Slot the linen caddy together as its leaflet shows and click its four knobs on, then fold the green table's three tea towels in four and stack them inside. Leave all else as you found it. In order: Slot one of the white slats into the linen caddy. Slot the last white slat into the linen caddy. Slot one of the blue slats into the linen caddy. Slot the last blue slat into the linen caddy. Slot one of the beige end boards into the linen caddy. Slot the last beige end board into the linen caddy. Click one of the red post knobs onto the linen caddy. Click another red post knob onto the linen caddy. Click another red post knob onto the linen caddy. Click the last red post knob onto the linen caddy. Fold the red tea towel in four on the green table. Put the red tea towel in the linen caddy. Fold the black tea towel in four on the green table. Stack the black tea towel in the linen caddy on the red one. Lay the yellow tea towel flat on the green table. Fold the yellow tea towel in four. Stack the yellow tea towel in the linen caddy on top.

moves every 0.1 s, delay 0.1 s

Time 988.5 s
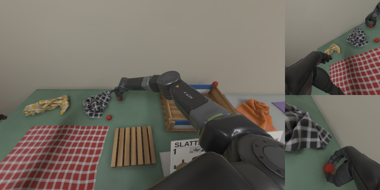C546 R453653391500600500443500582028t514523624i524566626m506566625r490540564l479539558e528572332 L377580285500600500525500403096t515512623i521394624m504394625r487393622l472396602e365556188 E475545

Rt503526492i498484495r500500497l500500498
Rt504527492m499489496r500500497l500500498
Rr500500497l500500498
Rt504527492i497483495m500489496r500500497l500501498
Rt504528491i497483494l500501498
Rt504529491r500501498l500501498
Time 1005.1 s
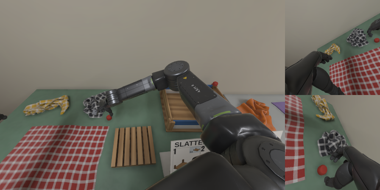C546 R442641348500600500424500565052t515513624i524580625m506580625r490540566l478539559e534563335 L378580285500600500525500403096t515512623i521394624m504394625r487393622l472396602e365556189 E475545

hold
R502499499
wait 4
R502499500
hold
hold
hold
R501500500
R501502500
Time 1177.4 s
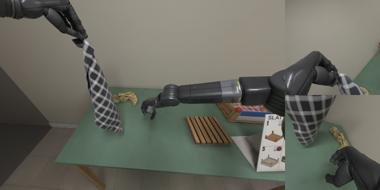C539 R506616346500600500433500575036t515521624i521572626m504572625r488573621l472575609e589539296 L448516345529582550459557429000t515457623i521448626m503454624r488453621l473452609e378551287 E505538

hold
hold
hold
hold
hold
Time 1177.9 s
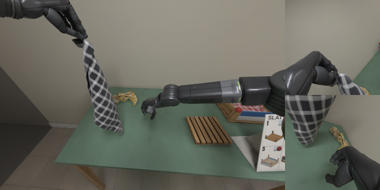C539 R506616346500600500433500575036t515521624i521572626m504572625r488573621l472575609e589539296 L448516345529582550459557429000t515457623i521448626m503454624r488453621l473452609e378551287 E505538

hold
hold
hold
hold
hold
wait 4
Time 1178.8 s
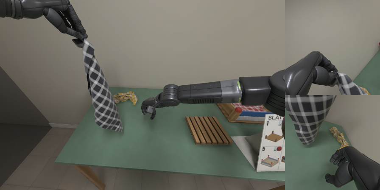C539 R506616346500600500433500575036t515521624i521572626m504572625r488573621l472575609e589539296 L448516345529582550459557429000t515457623i521448626m503454624r488453621l473452609e378551287 E505538

hold
hold
hold
hold
hold
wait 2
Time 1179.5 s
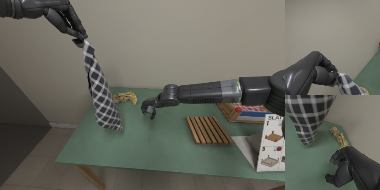C539 R506616346500600500433500575036t515521624i521572626m504572625r488573621l472575609e589539296 L448516345529582550459557429000t515457623i521448626m503454624r488453621l473452609e378551287 E505538

hold
hold
hold
hold
hold
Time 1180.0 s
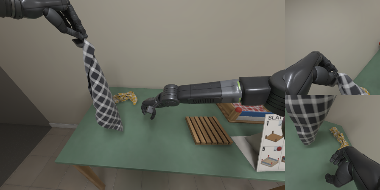C539 R506616346500600500433500575036t515521624i521572626m504572625r488573621l472575609e589539296 L448516345529582550459557429000t515457623i521448626m503454624r488453621l473452609e378551287 E505538

hold
hold
hold
hold
hold
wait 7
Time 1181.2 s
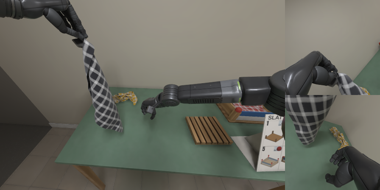C539 R506616346500600500433500575036t515521624i521572626m504572625r488573621l472575609e589539296 L448516345529582550459557429000t515457623i521448626m503454624r488453621l473452609e378551287 E505538

hold
hold
hold
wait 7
R501498499500501501500 L502498499500499500500
R501497499500502502500 L503498500501498500500
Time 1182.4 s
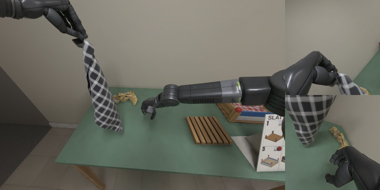C539 R506616346500600500434500575036t515521624i521572626m504572625r488573621l472575609e589539296 L448516345528582550460557429000t515457623i521448626m503454624r488453621l473452609e378551287 E505538

R501496498499503504500 L504498501501497500500
R501495498499505505500m500501500l501501500 L504498502501497500500
R501494498499506506500 L505498503502496500500
R501494498499506506500t500499500i500501500r500501500 L505499504502495500500
R501494498498506507500 L506499503502495500500
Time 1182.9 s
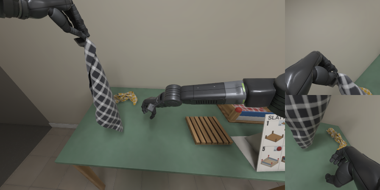C539 R506613346492600499440496580037t515521624i521572626m504573625r488573621l473576609e592540295 L449516347526581553464559428000t515457623i521448626m503455624r488453621l473452609e379550288 E505538

R501494498498506507500 L506498503502495500500
R501494499499506507500 L506498503502495499500
R501494499499506506500t500499500i500501500m500501500l500501500 L505498503501495499500
R501494498499507506500 L506498503501495500500
R501494497498507507500r500501500 L506498503502495500500
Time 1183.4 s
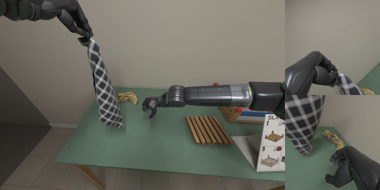C539 R505611346480598498450491586039t515520624i521574626m504574625r488574621l473576609e596543293 L451516350521579557471561426000t516457623i521447626m503455624r488453621l473452609e381549290 E505538

R501494498498506507500 L506499503502495500500
R501494498499506507500t500499500l500501500 L506498503502496500500
R501499499500500500500 L501499498500500500500
hold
Lm502508496
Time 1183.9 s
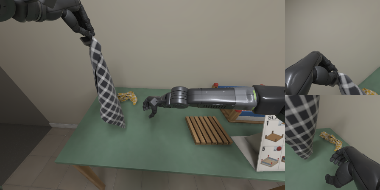C539 R505609345472596498458489590040t515519624i521574626m504574625r488575621l473577609e598545291 L452516351519578559475562426000t516456623i521447627m503455624r488453621l473452609e382549292 E505538

hold
hold
hold
hold
hold
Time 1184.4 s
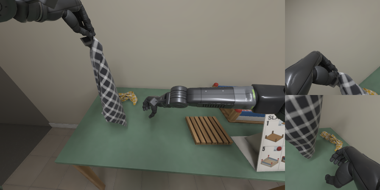C539 R505609345474596498456490589040t515519624i521574626m504574625r488575621l473577609e598545292 L453516351519578559475562426000t517457623i522447626m505454625r488453621l473452609e383549292 E505538

hold
L501498499
hold
E505495
E525477
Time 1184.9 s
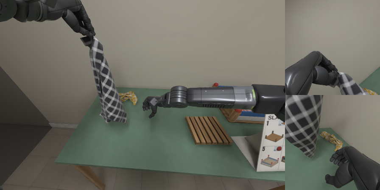C539 R505609345474596498456490589040t515519624i521574626m504574625r488575621l473577609e598545292 L453516351519578559475562426000t517457623i522447626m505454625r488453621l473452609e383549292 E505538

E557449
E590420
E614399
E622392
E611402
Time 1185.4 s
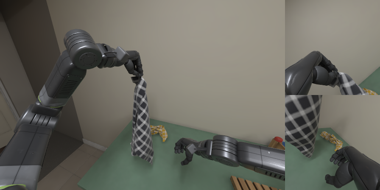C519 R550618332475596508493490599040t515519624i521574626m504574625r488575621l473577609e615554247 L504524357540578547448562441000t517457623i522447626m505454625r488453621l473452609e417557329 E527518

E583427
L500499498
hold
hold
hold
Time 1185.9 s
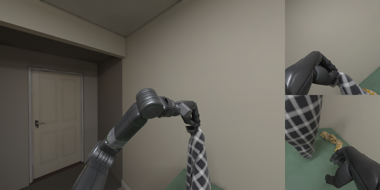C501 R584626308479596516528490595040t515519624i521574626m504574625r488575621l473577609e616561206 L549532348554578531431562463000t517457623i522447626m505454625r488453621l473452609e458565352 E548500

hold
hold
hold
hold
hold
hold
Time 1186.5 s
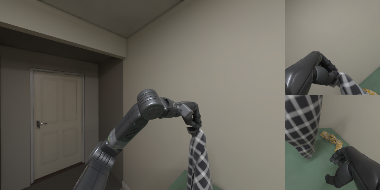C501 R584626308479596516529490595040t515519624i521574626m504574625r488575621l473577609e616561205 L550532348554578530431562463000t517457623i522447626m505454625r488453621l473452609e459565352 E548500

hold
hold
hold
hold
hold
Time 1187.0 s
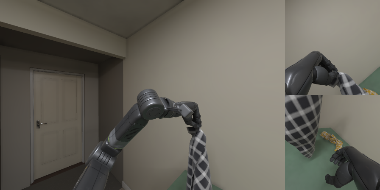C501 R584626308479596516529490595040t515519624i521574626m504574625r488575621l473577609e616561205 L550532348554578530431562463000t517457623i522447626m505454625r488453621l473452609e459565352 E548500

hold
hold
hold
hold
hold
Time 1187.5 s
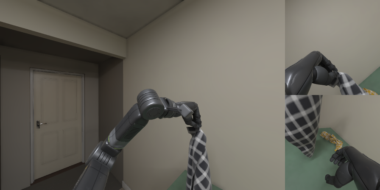C501 R584626308479596516529490595040t515519624i521574626m504574625r488575621l473577609e616561205 L550532348554578530431562463000t517457623i522447626m505454625r488453621l473452609e459565352 E548500

hold
Lt502473486i497523490m500508495
Lt501478489i497520491m500507496
Lt501481492i498518493m500506497
Lt500483493i497516494m501504498
Lt500485494
Lt500486494i502515494
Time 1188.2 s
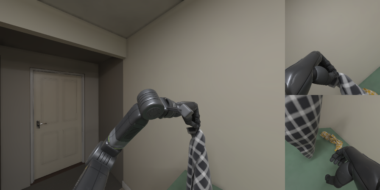C501 R584626308479596516529490595040t515519624i521574626m504574625r488575621l473577609e616561205 L550532348554578530431562463000t517457623i518447626m504455625r488453621l473452609e459565352 E548500

Lt500487495i502514495m500503498
hold
Lt499488495
Lt498489495
Li497514495
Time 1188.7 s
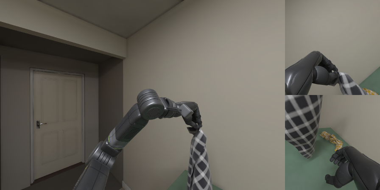C501 R584626308479596516529490595040t515519624i521574626m504574625r488575621l473577609e616561205 L550532348554578530431562463000t519458623i523446627m504455625r488453621l473452609e459565352 E548500

hold
Lm500502499
Lt498488496
E499501
E485516
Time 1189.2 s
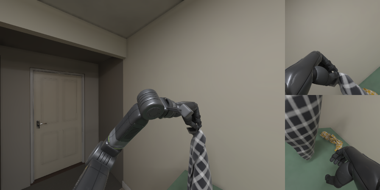C501 R584626308479596516529490595040t515519624i521574626m504574625r488575621l473577609e616561205 L550532348554578530431562463000t518459623i522447626m504456624r488453621l473452609e459565352 E548500

E458544
E426578
E401604
E392614
E402603
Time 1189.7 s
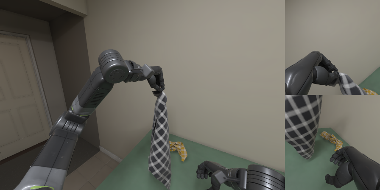C520 R554618330475596509497490599040t515519624i521574626m504574625r488575621l473577609e616553242 L509524357542578546446562443000t518458624i522447626m504456625r488453621l473452609e421557332 E530519

E429575
hold
hold
hold
hold
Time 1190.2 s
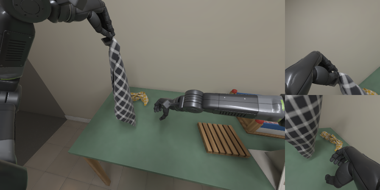C539 R520609343474596501467490594040t515519624i521574626m504574625r488575621l473577609e605545279 L468516355526578556466562429000t518458624i522447626m504456625r488453621l473452609e392549305 E512538

hold
hold
hold
hold
R500498498500501501500
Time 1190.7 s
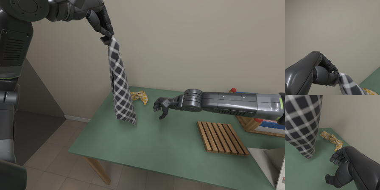C539 R519609344474596501467490594040t515519624i521574626m504574625r488575621l473577609e605545279 L468516355526578556466562429000t518458624i522447626m504456625r488453621l473452609e392549305 E512538

R500497498500502502500 L502499499501499500500
R501497498500503503500 L504499500501497500500
R501496498500504504500m500501500 L505499501501497500500
R501496498500504505500 L505498501502497500500
R500495498500504505500 L504499501502497499500
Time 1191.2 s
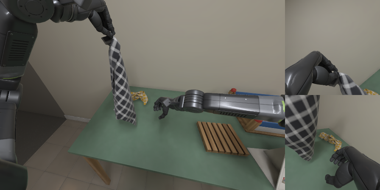C539 R519608343469595502472489595041t515519624i521574626m504575625r488575621l473577609e606546278 L469516356524578558468563429000t518458624i522447626m504456625r488453621l473452609e393548306 E512538

R499495497499505505500 L504499501502496499500
R500495497499505505500t500499500i500501500r500501500 L505499501501496500500
R500496498500505505500 L505499500501496500500
R500496498500505505500 L505499501502496500500
R500495497500505505500 L505499500502497499500
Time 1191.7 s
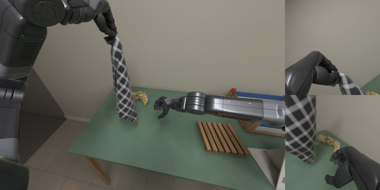C539 R518606343461592505482487597042t515518624i521575626m504575625r488576621l473577609e609549277 L471516358521576562474565429000t518458624i522447626m504456625r488453621l473452609e395548308 E512538

R500495497499504506500i500501500m500501500l500501500 L505499500501497499500
R500495497499504506500 L505500501501496500500
R500495497500505505500t500499500r500501500l500501500 L505500501502496500500
R500496497500505505500 L505499500502496499500
R500496498500505505500l500501500 L505499500502497499500
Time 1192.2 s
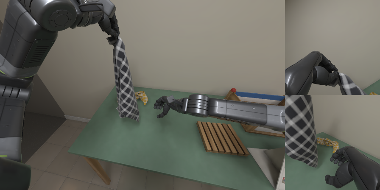C539 R518604342453588508491487599043t515518624i521576626m504576625r488576621l473578609e611553275 L473516359517574565479568429000t518458624i522447626m504456625r488453621l473452609e398547310 E512538

R499495498499505505500 L505500501502497500500
R499495497499505505500 L504501501501496500500
R500495497500505505500 L504500500501496500500
R500496498500505505500t500499500i500501500m500501500r500501500 L505499500502496500500
R499496497500504505500 L505500500502496499500
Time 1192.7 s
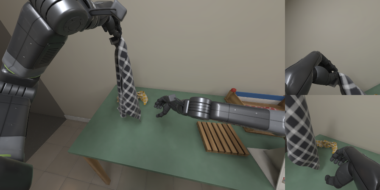C539 R517602341446583512502487599044t515517624i521576626m504576625r488577621l473579609e612557274 L475517360513572568484569430000t518458624i522447626m504456625r488453621l473452609e401547311 E512538

R499495497500504505500l500501500 L505500500501497499500
R500496497499505505500e502503498 L505500500501497500500
R500495498499505506500 L504500501502496500500
R499495498500505505500 L505500500502496499500
R499496497500505505500i500501500m500501500 L505500500501496499500
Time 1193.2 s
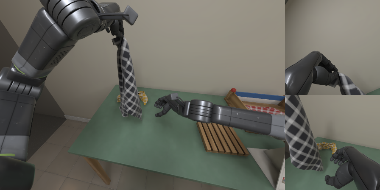C539 R516600341439577516512489599045t515517624i521577626m504577625r488578621l473580609e613559273 L477517361509570571490572431000t518458624i522447626m504456625r488453621l473452609e404546313 E512538

R499496497500505505500 L505500500501496500500
R500495497499505505500t500499500r500501501l500501500 L504500500502496500500
R499496497499505505500 L505500500502497500500
R499495498500505505500r500501500 L505501500502497500500
R499496498500504505500 L504502500501496500500
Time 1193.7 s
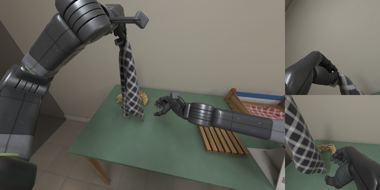C539 R516598340434572521522491597047t514516624i521578626m504578625r488579622l472580609e613563272 L479518362505568573494573432000t518458624i522447626m504456625r488453621l473452609e408545315 E512538

R499496497500504505500i500501500 L505502499501496500500
R499496497499504505500 L505502499501497500500
R499496497499505505500 L504503499501497500500
R499496498500505505500 L504503499501497500500
R499496497500504504500 L504504499501497500500
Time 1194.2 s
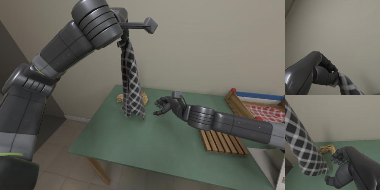C539 R515596340429566526530495595047t514516624i521578626m504578625r488579621l472581609e613567271 L481520362501567575499575433000t518458624i522447626m504456625r488453621l473452609e412545317 E512538

R499496497500503504500t501499500m500501500r500501500l500501500 L504504500501497500500
R499496498500503504500 L504504500501497500500
R499497498500504504500 L504503499501497500500
R499497498499504504500 L504504499501497500500
R499496498499503504500 L503504499501497500500
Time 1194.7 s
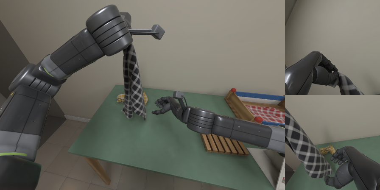C539 R514594339427561531537497593048t515515624i521578626m504579625r488580621l472581609e613570271 L483522363497565576502576435000t518458624i522447626m504456625r488453621l473452609e415545318 E512538

R499496498500503503500t500499500i500501500e499500501 L503503499501497500500
R499497497500503502500 L503502499
R499498498500502502500 L502502499501499500500
hold
hold
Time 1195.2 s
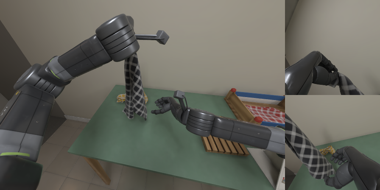C539 R514593339425557534541500591050t515515624i521579626m504579625r488580621l472581609e612571271 L485524363494564577505577436000t518458624i522447626m504456625r488453621l473452609e418546319 E512538

hold
hold
hold
L499499498
hold
L499499499
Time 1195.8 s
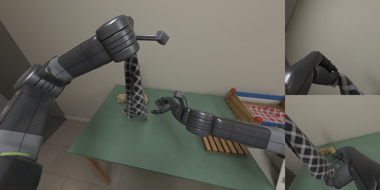C539 R514593339425557534541500591050t515514624i521579626m504579625r488580621l472581609e612571271 L484524363494564577505577436000t518458624i522447626m504456625r488453621l473452609e418546319 E512538

hold
hold
hold
hold
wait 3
R501499498 L499497498500501500500
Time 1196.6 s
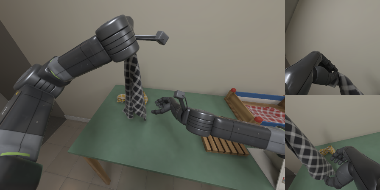C539 R514593339425557534541500591050t515514624i521579626m504579625r488580621l472581609e612571271 L484524363494564577505577436000t518458624i522447626m504456625r488453621l473452609e417546319 E512538

R502499498500499500500 L498495497500503500500
R504499498500498499500 L497492497499505500500e490497496
R505499498500498499500 L496491497499507500500
R506498498500497500500 L495489497499508500500
R507498498500497500500 L495488496499509500500
